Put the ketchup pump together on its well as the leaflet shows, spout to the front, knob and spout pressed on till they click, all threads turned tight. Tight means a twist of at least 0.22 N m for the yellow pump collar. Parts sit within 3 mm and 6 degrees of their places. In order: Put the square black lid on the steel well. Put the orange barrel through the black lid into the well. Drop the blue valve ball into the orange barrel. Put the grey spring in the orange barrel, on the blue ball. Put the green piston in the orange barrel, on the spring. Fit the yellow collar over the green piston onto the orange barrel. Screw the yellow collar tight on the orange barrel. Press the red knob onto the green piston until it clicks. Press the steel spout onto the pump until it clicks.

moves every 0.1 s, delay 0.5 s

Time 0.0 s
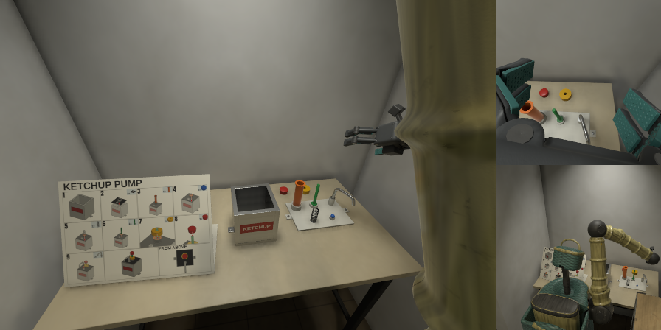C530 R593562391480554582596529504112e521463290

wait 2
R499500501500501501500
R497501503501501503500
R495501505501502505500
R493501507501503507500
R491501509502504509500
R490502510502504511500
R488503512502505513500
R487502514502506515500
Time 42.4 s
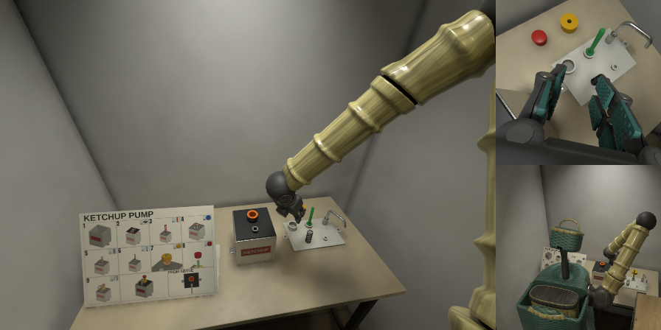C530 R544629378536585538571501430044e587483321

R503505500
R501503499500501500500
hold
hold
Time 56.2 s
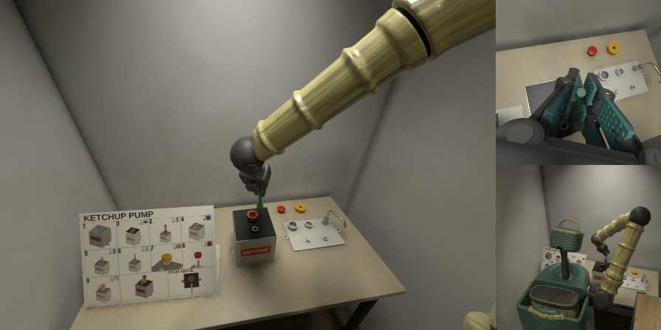C530 R507597378519584551594500466010e579470307

hold
hold
hold
R500503500
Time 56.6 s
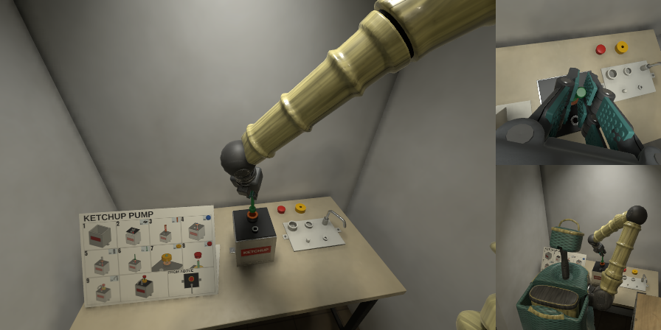C530 R502600376517584552595500468010e574470308

R500506501
R500507501
R500507500
R500505499500499500500
R500503499
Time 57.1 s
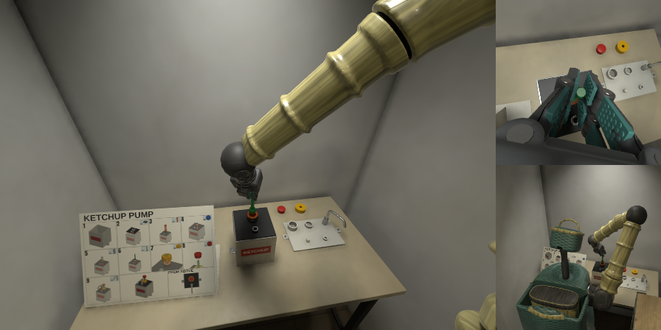C530 R502600376517584552595501468010e573470309

hold
R499500500
hold
hold
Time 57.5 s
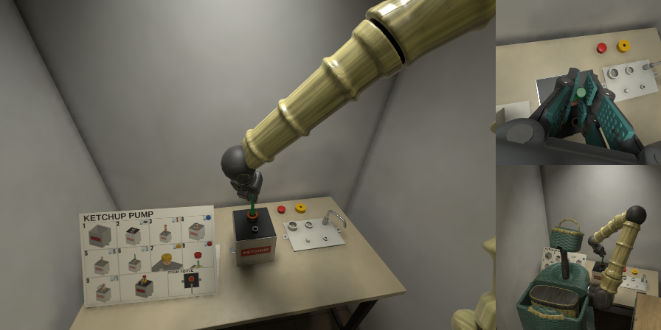C530 R503603376517584551595500468010e572471311

R500506500
R500512500
R500519500
R500524500
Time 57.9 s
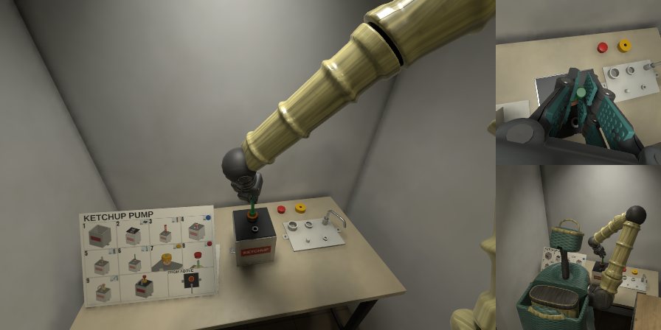C530 R503604376517584552595501469010e572472311

R500524500
R500521500
R499516499
R499512499
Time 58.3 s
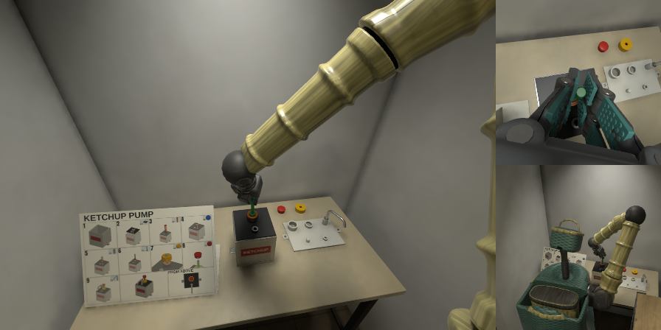C530 R503607376517584552595501469010e571472313

R500508500
R500506500
hold
R500505500
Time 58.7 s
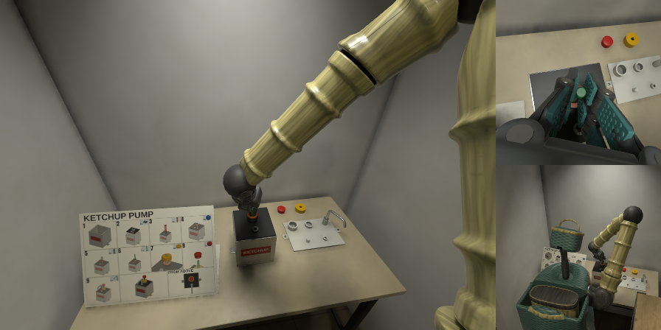C530 R503617376517584552595500469010e566476319

R500502500
R500499500
R500497500
hold
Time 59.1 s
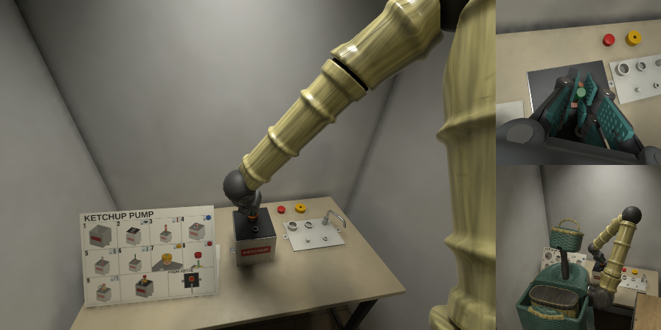C530 R502619376517584552595500469010e564478321

R500498500
hold
hold
hold
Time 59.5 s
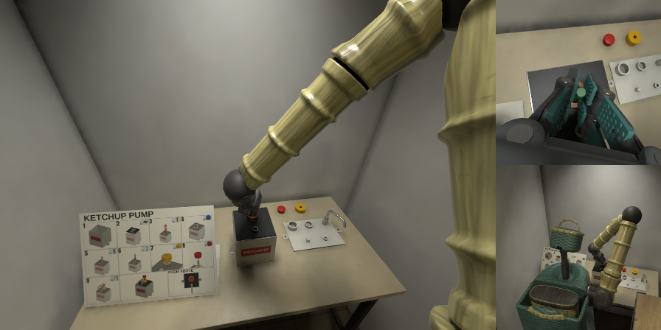C530 R502619376517584552595500469010e565477321

R500499500500500500540
R500499500500500500540
R499500500500500500540
R499500499500500500540
R500500499500500500521
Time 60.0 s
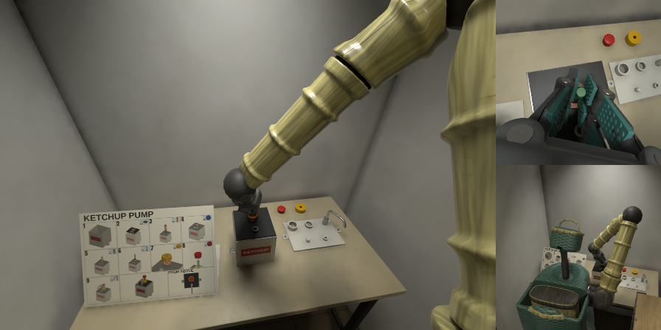C530 R503618376517584552595501469010e565477320

R500500500
R500498500
R499486497
R498473493
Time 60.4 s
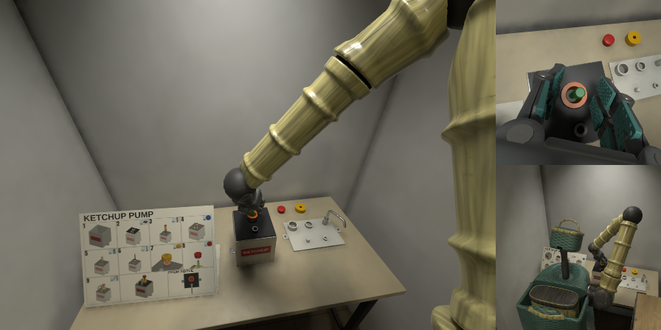C530 R502618376516584552595501469054e565477320

R499469493499499500500
R502473497498498500500
R512482508497496500500
R523491517496494501500
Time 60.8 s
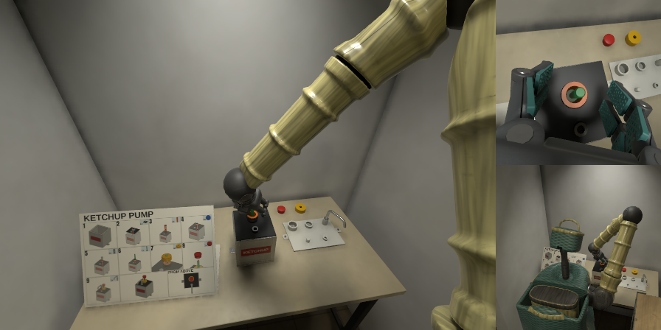C530 R503618376516584551595501469076e565477320

R532503524495492502500
R536513529494490501500
R536521530493489501500
R535524529492488501500
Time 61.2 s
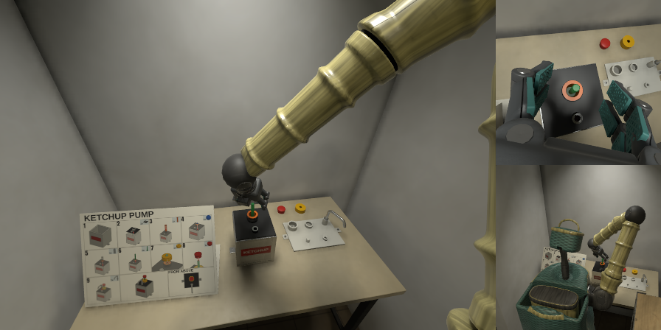C530 R502606374515585551595500470076e572472312

R535525528491487500500
R534525527491486500500
R533527527491486500500
R533528526491486499500
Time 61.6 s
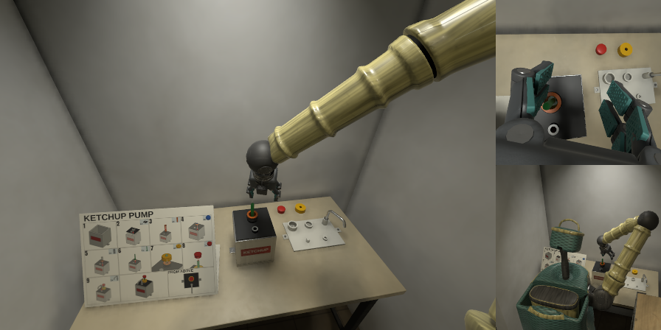C530 R515606384508589545598500482076e592479313

R533529526491486498500
R532529526491486498500
R531530526492486498500
R531530526493486497500
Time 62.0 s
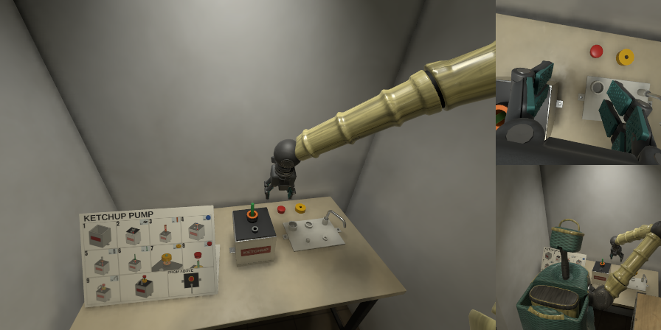C530 R531617396499594534600500502076e611494319

R531531525493487496500
R530531525493488497500
R528531523494490497500
R525530521495491497500
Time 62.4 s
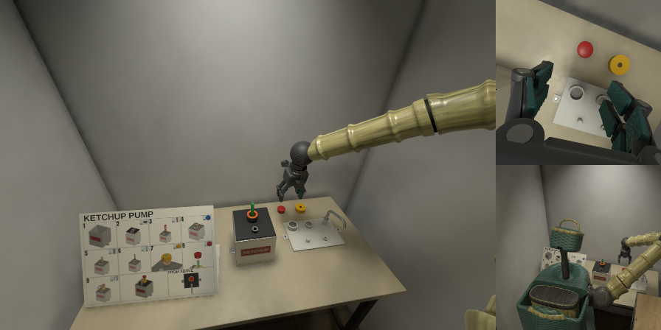C530 R545630407495598519597501523076e623512326

R519524516497493497500
R512517511499496498500
R506510505500498499500
R503506502500499499500
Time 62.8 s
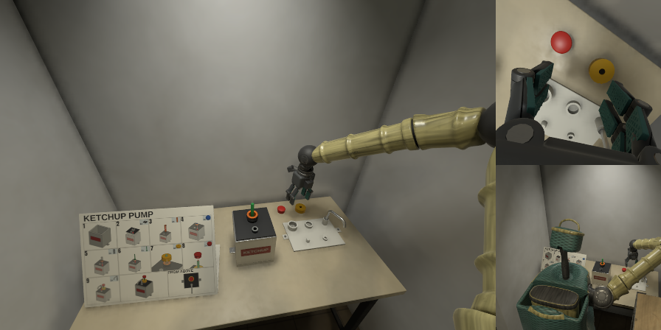C530 R559644419496600506591501542076e626526333

R501503501
R500502500
hold
hold
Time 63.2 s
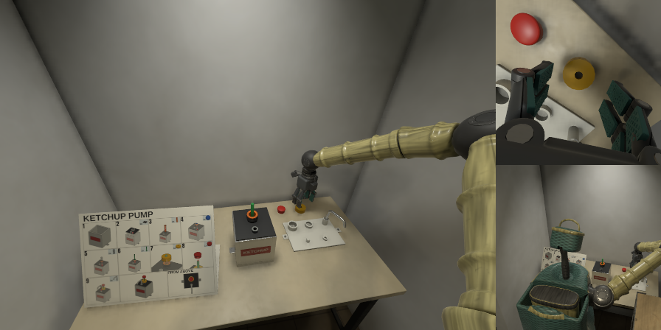C530 R568655426499600500586500551076e625535339

hold
hold
hold
R499499499
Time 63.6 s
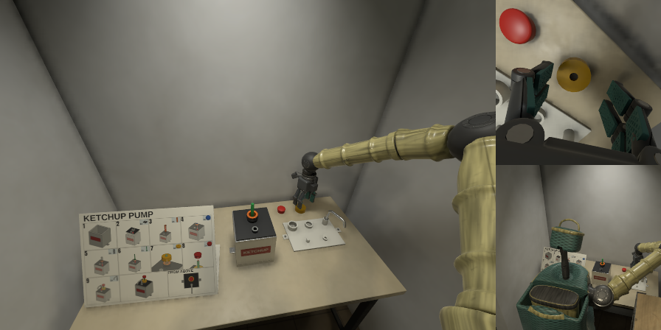C530 R569657427500600500586500552076e624537340

hold
R499499500
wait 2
R495511500
R491521500500499500500
R493521501
R497514501
R499507499
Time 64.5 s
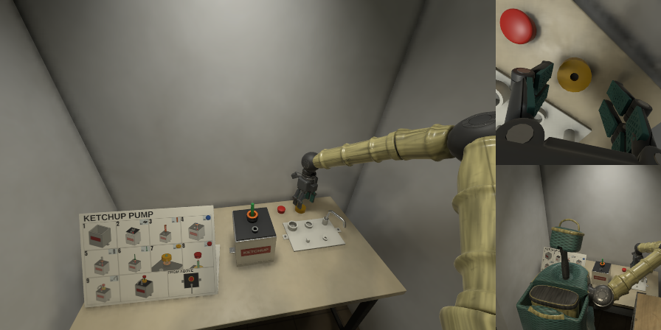C530 R569657427500600500586500552076e624537340

R499503499
hold
hold
hold
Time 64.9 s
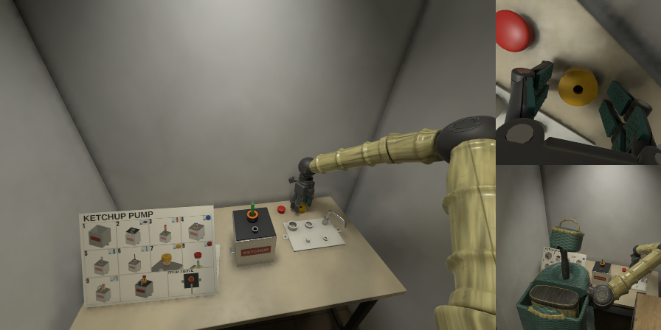C531 R567665427500600499585500552076e622540343

R500500500500500500460
R500500500500500500460
R499500500500500500460
R499499500500500500460
R499497499500500500490
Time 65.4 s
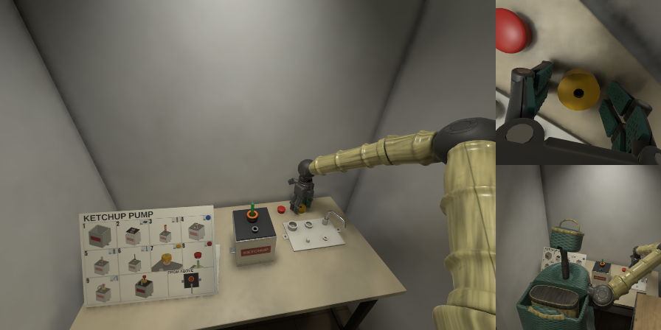C530 R567667427500600500585500552076e621541344

R498487497500500500490
R495475495500498500490
R487465488500496500500
R478463479500494500500
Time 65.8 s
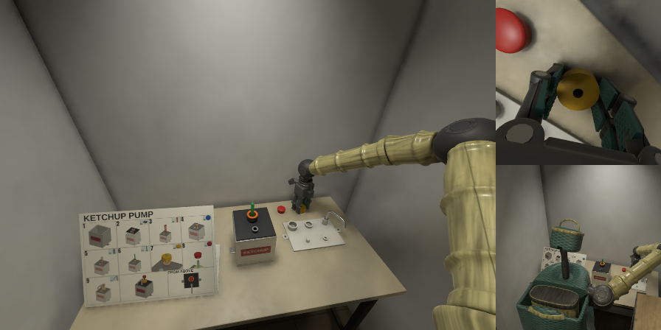C530 R567667427500600500585500552050e621541344

R473463475500492500500
R472464473499491500500
R471466472499490500500
R471467471499489500500
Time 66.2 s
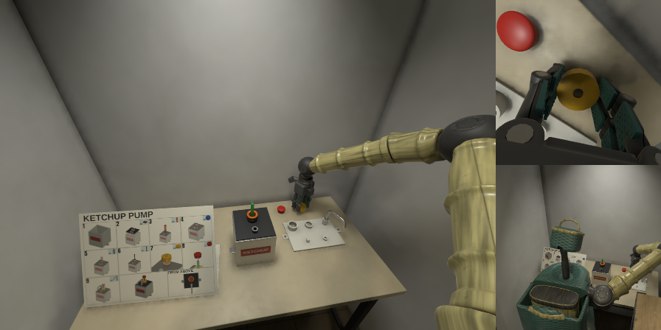C530 R566661426500600500585500553050e622538342

R470467471499489500500
R469468471499489500500
R470469471499489500500
R470470471500489500500
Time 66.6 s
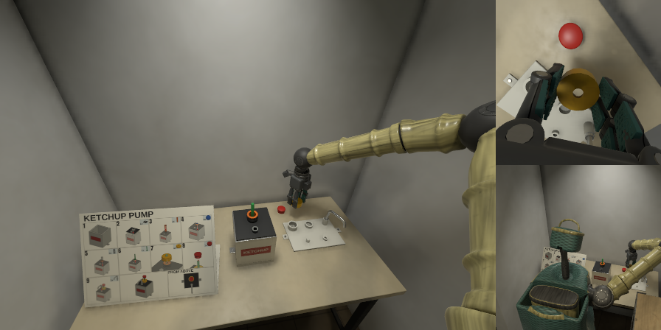C530 R555645416500600501578500562050e624528336

R469470470500490500500e491480492
R468471469499490500500e490481493
R468471469499490500500e490483494
R469472470499490500500e490483494
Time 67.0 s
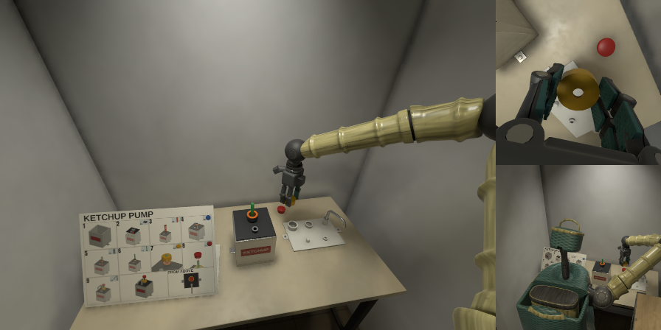C530 R542631404500600500567500575050e623519332

R469474471499492501500
R471478473499493501500
R477484478499495500500
R483491484500497500500
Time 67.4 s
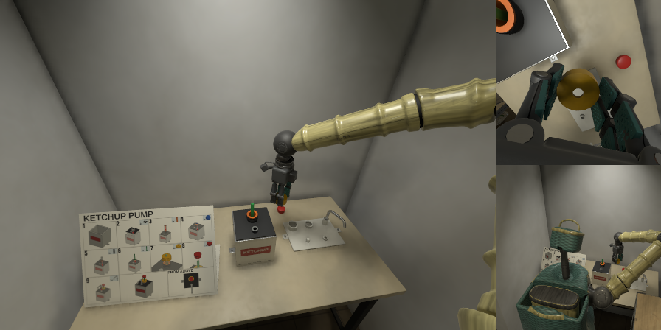C530 R529618391500600501554499584050e619511328

R489497490500498500500
R494500494
R497501498
R498501500
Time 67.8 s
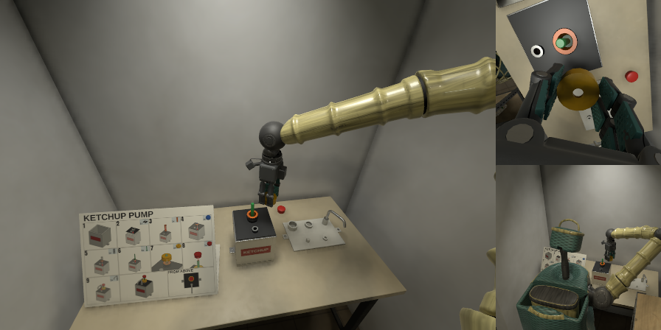C530 R516607378500600500543500590050e615504326

R499501500
hold
hold
hold
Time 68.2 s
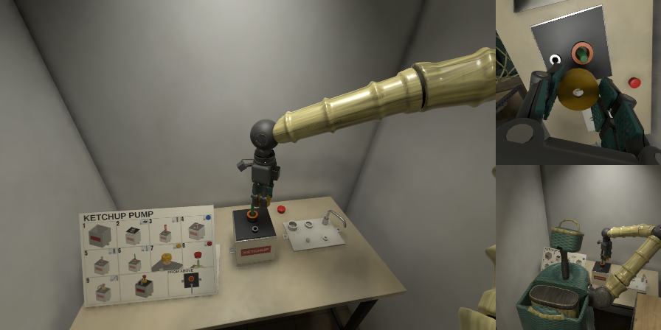C530 R511604373500600500540500592050e611501326

R491500503
R483501507500499501500
R480502508
R484503506500500500500
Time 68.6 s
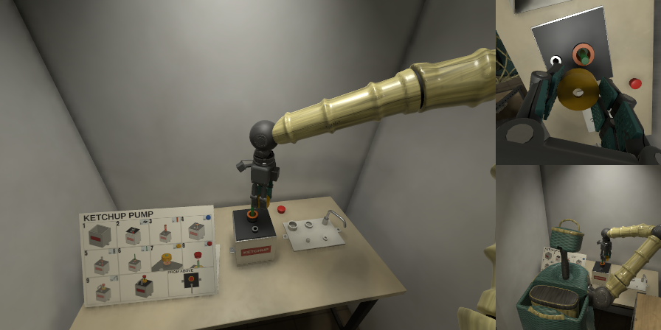C530 R510605373500600500540500592050e611501326

R491503504
R496504501
R499506500
R500509500
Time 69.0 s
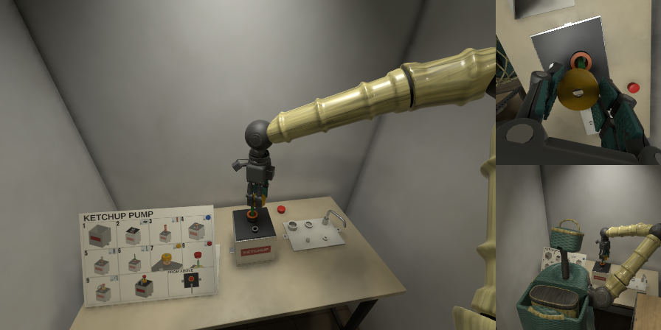C530 R506605375500600500539500592050e608501328

R499513500
R499517500
R500521499
R500524499
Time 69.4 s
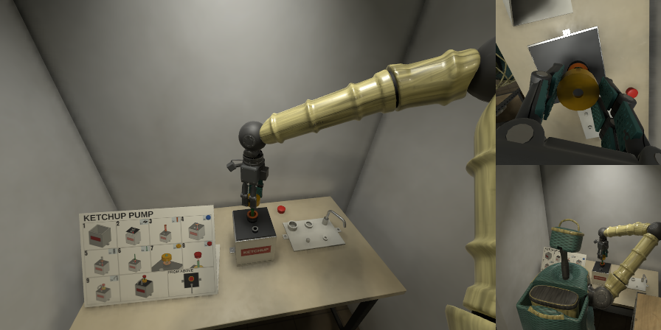C530 R502607376500600500539500592050e603501331

R500521500
R500515500
R499509499
R499505500
